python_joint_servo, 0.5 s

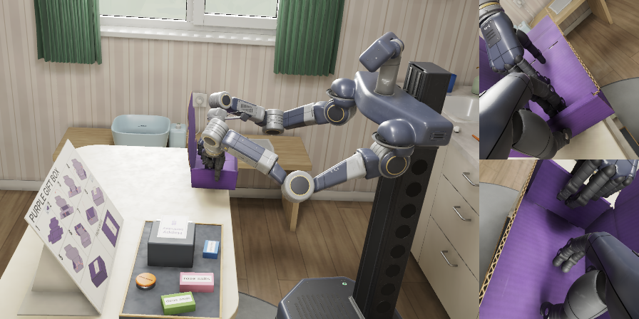R joints 40 67 -57 75 81 -86 -40, 538 -175 857, 0 0 -100, 42 91 0, 50, tips 15 14 125, 24 79 125, 6 79 125, -10 40 66, -22 39 60. L joints -1 75 -36 44 74 -98 -65, 548 -23 887, 0 0 -100, 19 98 0, 12, tips 15 -34 123, 24 -61 124, 7 -62 124, -10 -41 60, -21 -41 54. Torso joints 433. Base. Camera 865 1623 1747, -21 -88 -43, -98 20 7
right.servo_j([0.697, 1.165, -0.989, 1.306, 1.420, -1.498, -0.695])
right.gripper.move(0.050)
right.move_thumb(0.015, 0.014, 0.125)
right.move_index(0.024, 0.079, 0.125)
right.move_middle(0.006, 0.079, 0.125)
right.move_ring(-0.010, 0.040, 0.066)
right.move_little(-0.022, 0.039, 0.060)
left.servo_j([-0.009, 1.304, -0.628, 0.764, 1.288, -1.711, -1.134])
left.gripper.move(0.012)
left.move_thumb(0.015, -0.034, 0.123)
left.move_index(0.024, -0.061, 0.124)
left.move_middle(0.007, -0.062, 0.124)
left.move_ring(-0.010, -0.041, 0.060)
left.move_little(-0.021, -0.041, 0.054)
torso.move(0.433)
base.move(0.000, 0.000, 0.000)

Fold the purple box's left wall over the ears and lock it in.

right.servo_j([0.706, 1.131, -0.999, 1.302, 1.412, -1.477, -0.722])
right.gripper.move(0.035)
right.move_thumb(0.014, 0.023, 0.124)
right.move_index(0.023, 0.079, 0.126)
right.move_ring(-0.010, 0.040, 0.065)
right.move_little(-0.021, 0.039, 0.060)
left.servo_j([0.011, 1.281, -0.586, 0.765, 1.326, -1.704, -1.156])
left.gripper.move(0.000)
left.move_thumb(0.020, -0.069, 0.105)
left.move_index(0.021, -0.045, 0.118)
left.move_middle(0.005, -0.046, 0.116)
left.move_ring(-0.010, -0.042, 0.057)
left.move_little(-0.021, -0.041, 0.052)
torso.move(0.432)
